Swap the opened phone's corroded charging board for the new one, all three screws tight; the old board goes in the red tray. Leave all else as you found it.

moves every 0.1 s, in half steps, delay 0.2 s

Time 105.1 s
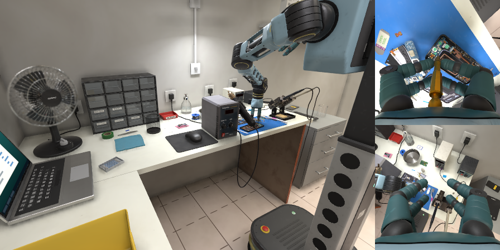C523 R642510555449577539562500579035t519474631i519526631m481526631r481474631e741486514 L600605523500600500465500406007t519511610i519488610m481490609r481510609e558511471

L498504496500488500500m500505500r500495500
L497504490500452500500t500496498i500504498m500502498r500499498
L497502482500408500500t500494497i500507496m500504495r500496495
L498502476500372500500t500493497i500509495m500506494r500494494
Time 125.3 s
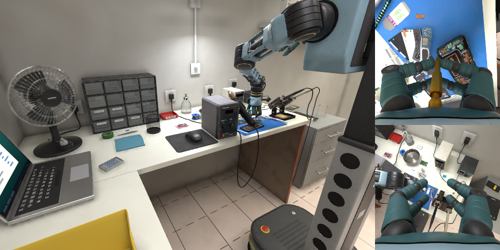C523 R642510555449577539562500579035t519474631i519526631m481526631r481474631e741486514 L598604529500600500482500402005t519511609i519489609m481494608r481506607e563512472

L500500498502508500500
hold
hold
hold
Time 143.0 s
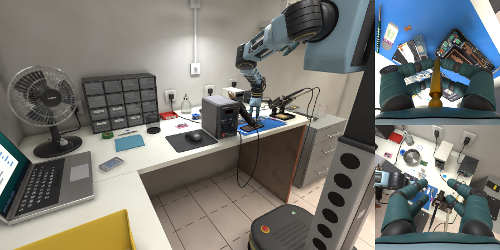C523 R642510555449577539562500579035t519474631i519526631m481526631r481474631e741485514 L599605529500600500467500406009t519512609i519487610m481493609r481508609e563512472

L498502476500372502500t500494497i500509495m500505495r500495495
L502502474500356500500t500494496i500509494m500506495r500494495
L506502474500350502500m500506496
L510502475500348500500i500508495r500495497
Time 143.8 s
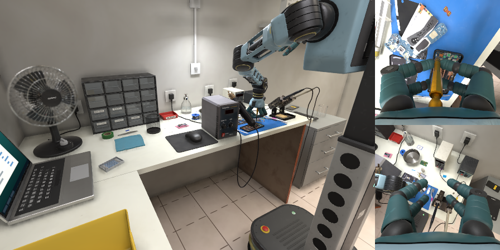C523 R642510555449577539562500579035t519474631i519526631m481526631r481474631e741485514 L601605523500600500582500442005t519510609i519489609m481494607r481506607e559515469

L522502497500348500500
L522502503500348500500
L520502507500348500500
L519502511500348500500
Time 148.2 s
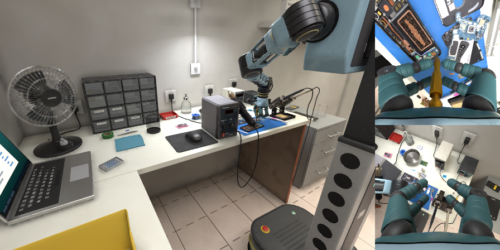C523 R642510555449577539562500579035t519474631i519526631m481526631r481474631e741486514 L608605526500600500513500599012t519514609i519486609m481486609r481514609e566521469

L481502481498652500500
L477502485498654500500
L475504490498654500500
L474502496498652500500
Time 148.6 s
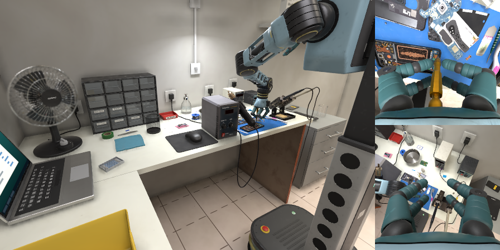C523 R642510555449577539562500579035t519474631i519526631m481526631r481474631e741485514 L606605523500600501582500558012t519514609i519486609m481486609r481514609e562518469

L476502502498652498500
L476502506498652498500
L479502511500652500500
L481504513500652500500
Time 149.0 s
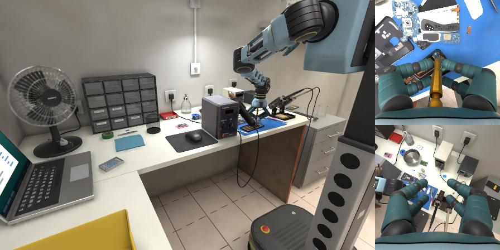C523 R642510555449577539562500579035t519474631i519526631m481526631r481474631e741485514 L602605522500600500598500478012t519514609i519486609m481486609r481514609e559515469

L485502517500652500500
L489502519498654500500
L495502520500654500500
L499502520500646500500
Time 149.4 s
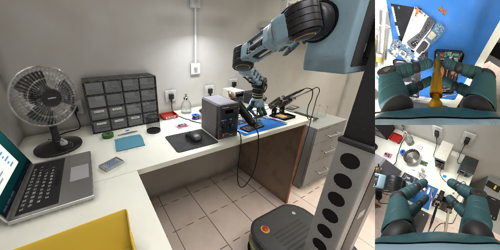C523 R642510555449577539562500579035t519474631i519526631m481526631r481474631e741485514 L599605525500600500541500409012t519514609i519486609m481486609r481514609e560513471

L501502514500606500500
L501502508500562502500
hold
hold
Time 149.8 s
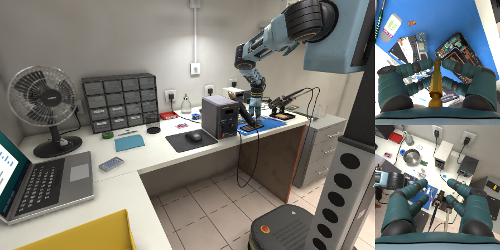C523 R642510555449577539562500579035t519474631i519526631m481526631r481474631e741485514 L599605528501600500475500403012t519514609i519486609m481486609r481514609e562512472

hold
L500502496500500500500
Lt500495500i500505500m500505500r500495500
L500502496500498500500
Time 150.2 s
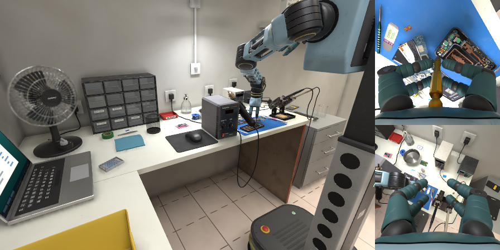C523 R642510555449577539562500579035t519474631i519526631m481526631r481474631e741485514 L599605529500600500464500407012t519514609i519486609m481486609r481514609e563512473

Lt500495500i500505500m500505500r500495500
L498502496500496500500t500501500i500500499m500505500r500495500
Lm500505500r500495500
L498504496500496500500m500505500r500495500
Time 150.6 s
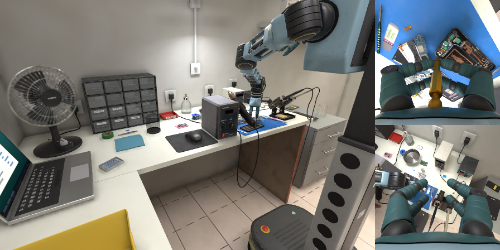C523 R642510555449577539562500579035t519474631i519526631m481526631r481474631e741485514 L599605529500600500465500406006t519511610i519488610m481490609r481510609e563512473

L497504492500472502500t500496498i500505498m500502498r500499498
L497502486500428502500t500494497i500508496m500504496r500496496
L497502478500388502500t500493496i500510495m500506494r500494494
L500502474500362500500
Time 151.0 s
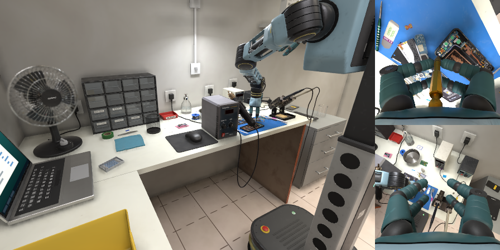C523 R642510555449577539562500579035t519474631i519526631m481526631r481474631e741485514 L599605528500600500478500402006t519511609i519489609m481494609r481507609e562512472

L504502474500352500500t500494496
L508502473500350500500
L512502475500348500500
L517502479500348500500
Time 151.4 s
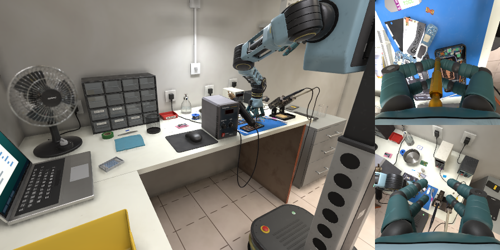C523 R642510555449577539562500579035t519474631i519526631m481526631r481474631e741485514 L599605525500600500543500409004t519510609i519490609m481494608r481506608e560513471

L521502483500348500500
L523502488500348500500
L524502492500348500500
L524502498500348500500
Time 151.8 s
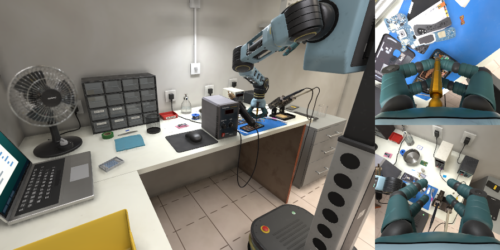C523 R642510555449577539562500579035t519474631i519526631m481526631r481474631e741485514 L602605522500600500595500470004t519510609i519490609m481494608r481506608e559514470

L522502503498348500500
L521502509498348500500
L519502513500346500500
L515502515500346500500
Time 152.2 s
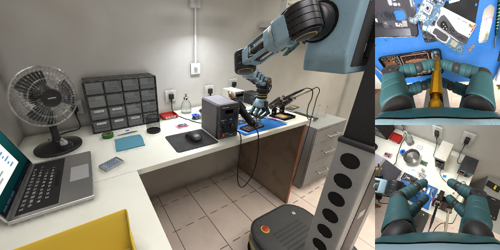C523 R642510555449577539562500579035t519474631i519526631m481526631r481474631e741485514 L606605523500600500581500558004t519510609i519490609m481494608r481506608e562518469

L511502517500348500500
L505502520500348500500
L501502520500348500500
L495502520500348500500
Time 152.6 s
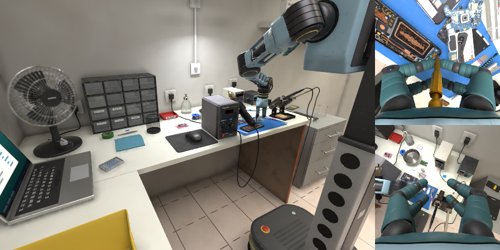C523 R642510555449577539562500579035t519474631i519526631m481526631r481474631e741485514 L608605526500600500522500598004t519510609i519490609m481494608r481506608e565520469

L491502519500348500500
L487502517500348500500
L483502515500346500500
L479502511500346500500
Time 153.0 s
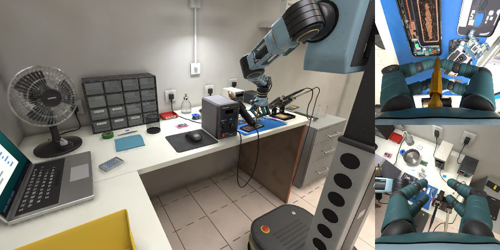C523 R642510555449577539562500579035t519474631i519526631m481526631r481474631e741485514 L607605529500600500443500582004t519510609i519490609m481494608r481506608e569522469

L476502506500348500500
L474502502500348500500e499520486
L478502497500372500500e499518486
L486502497502416500500
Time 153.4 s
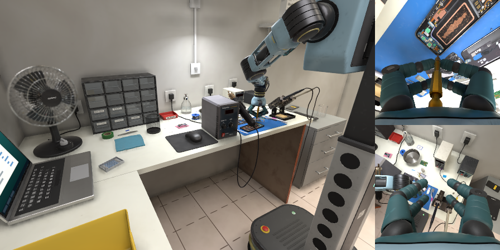C523 R642510555449577539562500579035t519474631i519526631m481526631r481474631e741486514 L604605532500600499400500504004t519510609i519490609m481494608r481506608e570524468

hold
hold
hold
L498502496500498500500
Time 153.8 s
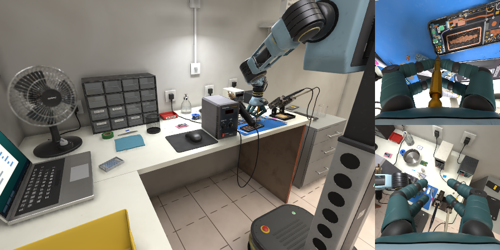C523 R642510555449577539562500579035t519474631i519526631m481526631r481474631e741485514 L602605532500600500405500468004t519510609i519490609m481494608r481506608e569525467

hold
L500498498500500500500
hold
hold
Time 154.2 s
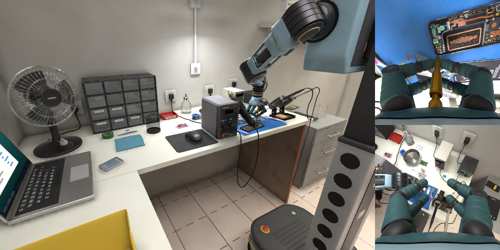C523 R642510555449577539562500579035t519474631i519526631m481526631r481474631e741485514 L602605531500600500405500467004t519510609i519490609m481494608r481506608e569525466

hold
L500502496t500495497i500507494m500504496
L500504496500502500500t500498499i500503498m500502499r500498499
Lt500501500i500499500m500499500r500501500
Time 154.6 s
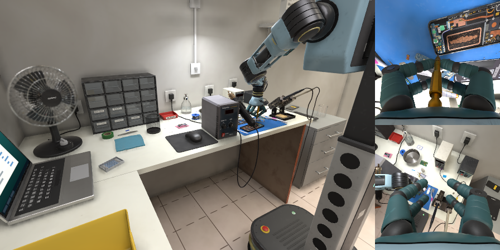C523 R642510555449577539562500579035t519474631i519526631m481526631r481474631e741485514 L602605532500600500405500468004t519510609i519490610m481494608r481506608e569525467

L500502498500510500500t500503500i500497500m500497500r500504500
L506502498500546500500t500505500i500495500m500495500r500506500
L512502497500586500500r500504500
L518502495502620500500t500501500i500498500m500495500r500504500
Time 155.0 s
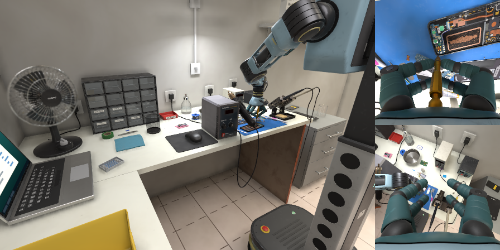C523 R642510555449577539562500579035t519474631i519526631m481526631r481474631e741485514 L602605532500600500404500470009t519512609i519488610m481492608r481508608e570525467

L520502493502636500500r500503501
L521502487502642500500m500497501r500503501
L519502485500644500500m500498501
L515504481500644500500
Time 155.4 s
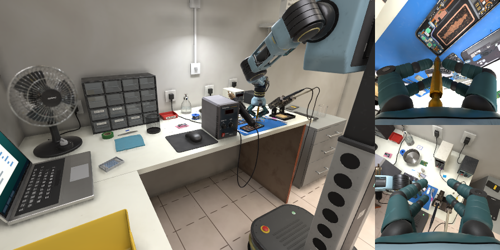C523 R642510555449577539562500579035t519474631i519526631m481526631r481474631e741485514 L605605531500600500408500540013t519514609i519485610m481487608r481513608e570523468

L513502479500644500500
L508502475500644500500
L504502474500644500500
L498504474500644500500
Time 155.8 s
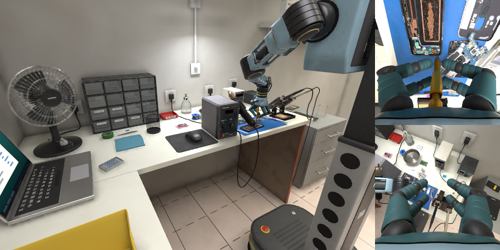C523 R642510555449577539562500579035t519474631i519526631m481526631r481474631e741485514 L608605528500600500463500593013t519514609i519485610m481486609r481514609e568522469

L494502474500644500500
L490502475498642498500
L486502477498642498500
L483502481498644498500
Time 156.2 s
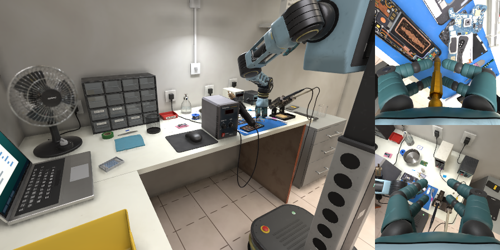C523 R642510555449577539562500579035t519474631i519526631m481526631r481474631e741485514 L607605525499600501539500592013t519514609i519485610m481486609r481514609e564520469

L481504483500636500500
L485502489500600500500
L491502491500558500500
L496502494
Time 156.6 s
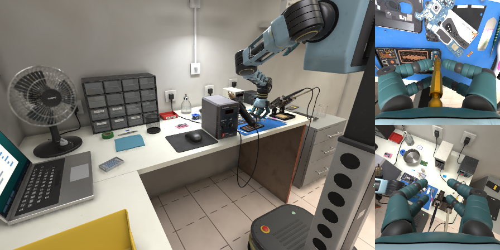C523 R642510555449577539562500579035t519474631i519526631m481526631r481474631e741485514 L605605523500600501590500543013t519514609i519485610m481486609r481514609e561517469

hold
hold
hold
Lt500495500i500506499m500505500r500495500
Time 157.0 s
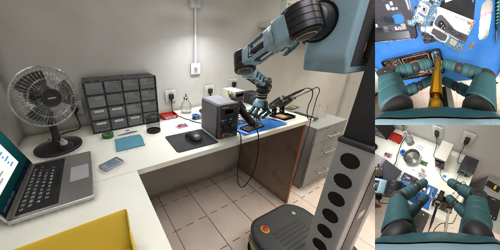C523 R642510555449577539562500579035t519474631i519526631m481526631r481474631e741485514 L605605522500600501594500533013t519514609i519485610m481486609r481514609e560517469

L498502498498498500500
Lt500495500m500505500r500495500
L500502498498496500500t500500499i500500499m500505500r500495500
L500504496500496500500i500499500m500505500r500495500
L500504498500488500500m500505500r500495500
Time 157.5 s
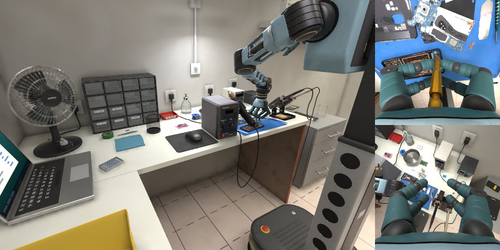C523 R642510555449577539562500579035t519474631i519526631m481526631r481474631e741485514 L605605522500600500594500534006t519511610i519489610m481491609r481509609e561517469

L504502500500454500500t500497498i500504498m500501498r500499498
L510502503500414500500t500494498i500507496m500504496r500496496
L514502507500380500500t500493496i500509494m500506494r500494494
L515502511500364500500
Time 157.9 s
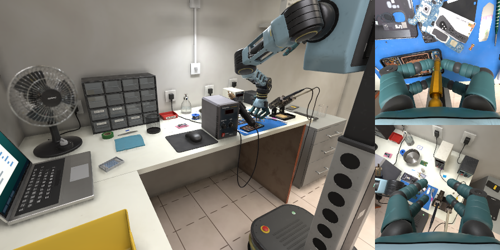C523 R642510555449577539562500579035t519474631i519526631m481526631r481474631e741485514 L605605523500600500589500545006t519511609i519488609m481493609r481507609e561518469

L513502515500358500500t500494496i500508495
L509502517500358498500
L505502518500358500500
L501502518500358500500
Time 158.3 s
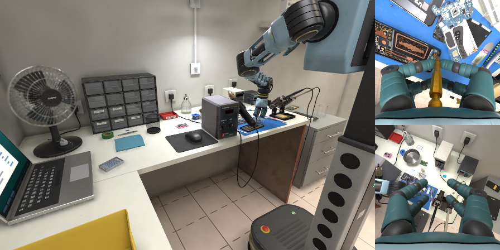C523 R642510555449577539562500579035t519474631i519526631m481526631r481474631e741485514 L607605525500600500546500589004t519510609i519489609m481494608r481506608e564519469

L495502518500356500500
L493502518500356500500
L487502517500356500500
L485502513500356500500
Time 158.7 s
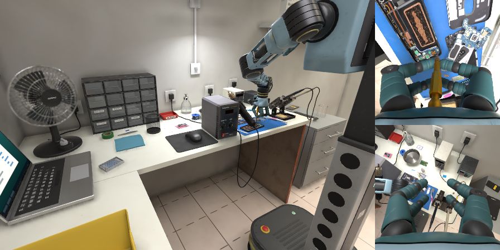C523 R642510555449577539562500579035t519474631i519526631m481526631r481474631e741485514 L608605528500600500462500592004t519510609i519489609m481494608r481506608e569522469

L483502509502356500500
L480502505502358500500
L478502501502358500500
L478502499500364500500
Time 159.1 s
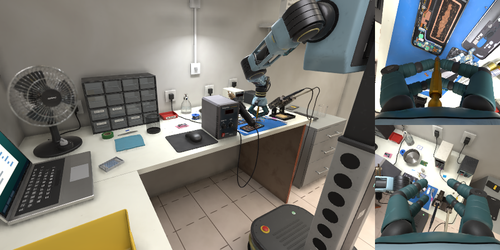C523 R642510555449577539562500579035t519474631i519526631m481526631r481474631e741485514 L606605531500600499412500547004t519510609i519489609m481494608r481506608e570523469

L484502497500400500500
L490502497500442500500
hold
hold
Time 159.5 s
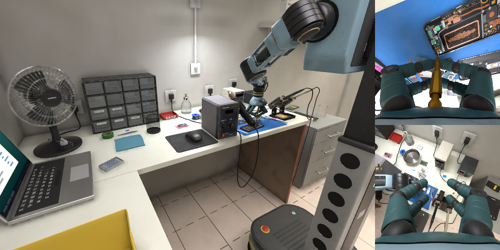C523 R642510555449577539562500579035t519474631i519526631m481526631r481474631e741485514 L602605531500600499404500473004t519510609i519489609m481494608r481506608e570525467

hold
hold
L498496498
L498490498502504500500
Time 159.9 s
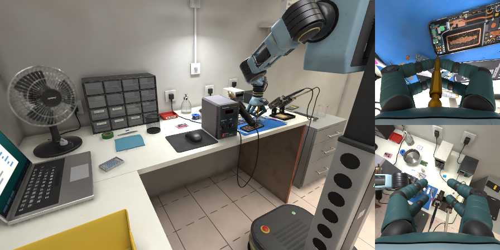C523 R642510555449577539562500579035t519474631i519526631m481526631r481474631e741485514 L602605531500600499405500467004t519510609i519489609m481494608r481506608e570525467

L498476498502524500500
L500464496500552500500
L500454496500586500500
L500452496500610500500
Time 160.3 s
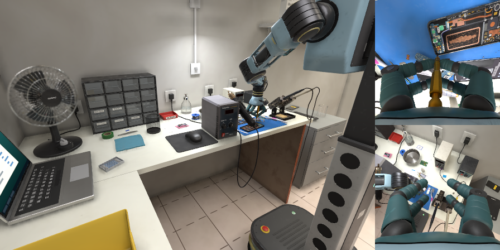C523 R642510555449577539562500579035t519474631i519526631m481526631r481474631e741485514 L602603532500600500404500473004t519510609i519489609m481494608r481506608e567524467

L498450496500626500500
L498448496500632500500
L494442494498634500500
L492436495498634500500
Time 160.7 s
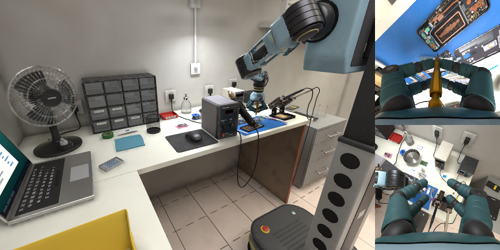C523 R642510555449577539562500579035t519474631i519526631m481526631r481474631e741485514 L602596531500600501405500531004t519510609i519489609m481494608r481506608e563520468

L490432493498634500500
L490428493500634498500
L487426491500634500500
L485426489500636500500
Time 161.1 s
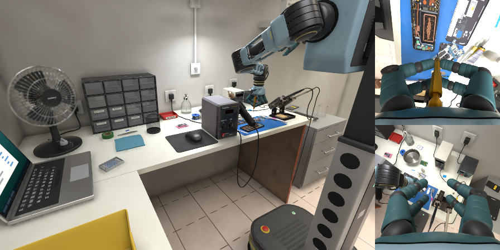C523 R642510555449577539562500579035t519474631i519526631m481526631r481474631e741485514 L601586531500600500450500587004t519510609i519489609m481494608r481506608e557513469

L483426489498636502500e472460502
L483426489498636502500
L481424487498634504500
L477422485501634508500
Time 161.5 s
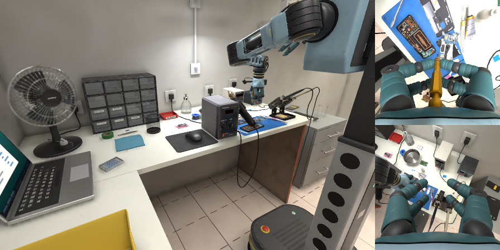C523 R642510555449577539561500579035t519474631i519526631m481526631r481474631e741485514 L599576530500600501513499599004t519510609i519489609m481494608r481506608e553508470

L471422482503634510500
L465420478505634514500
L458420475507632518500
L452418471509632521500
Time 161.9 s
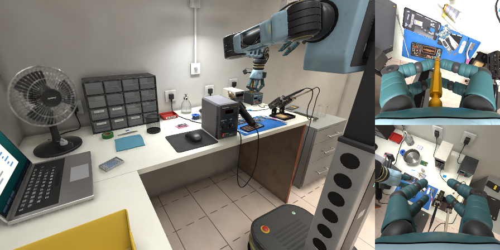C523 R642510555449577539561500579035t519474631i519526631m481526631r481474631e741485514 L595562528496600503582501557004t519510609i519489609m481494608r481506608e546498468

L448418467512632525500
L444418466512632525500
L442418466514632525500
L442416466514630525500
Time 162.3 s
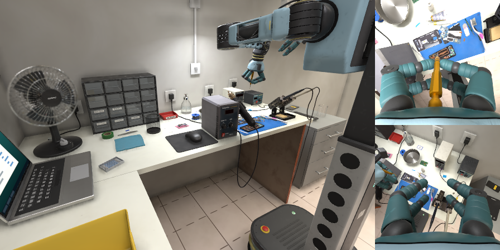C523 R642510555449577539561500579035t519474631i519526631m481526631r481474631e741485514 L589551525491599512600509498004t519510609i519489609m481494608r481506608e539491464

L440416466516630527500
L438414464518628527500
L427412459524624527500
L417408453530616526500
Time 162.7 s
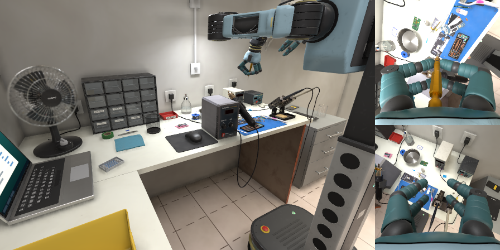C523 R642510555449577539561500579035t519474631i519526631m481526631r481474631e742485514 L579538520492596527571525435004t519510609i519489609m481494608r481506608e528483452

L404410446540596523500
L396412443547574519500
L392418439553554513500
L394424441553540509500
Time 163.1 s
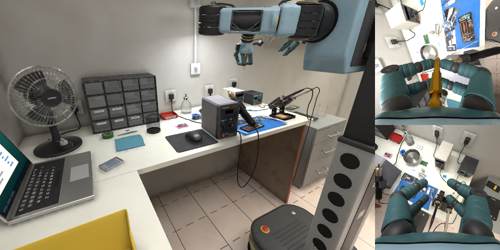C523 R642510555449577539561500579035t519474631i519526631m481526631r481474631e742485514 L568524514502590544514543411004t519510609i519489609m481494608r481506608e519480430

L423446457540526505500
L454468475
hold
hold
